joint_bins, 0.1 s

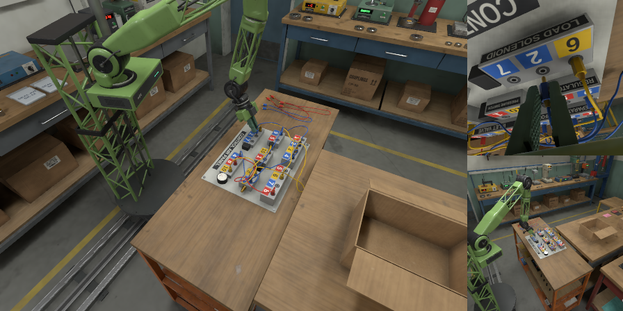R joints -6 58 135 26 -44 10, 722 0 57, 47 -25 -85, 45 89 -1, 13. Torso joints 816. Base. Camera 768 -945 883, -12 67 -73, 99 17 0

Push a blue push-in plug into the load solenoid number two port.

128 129 128 128 127 129 1 128 128 128 128
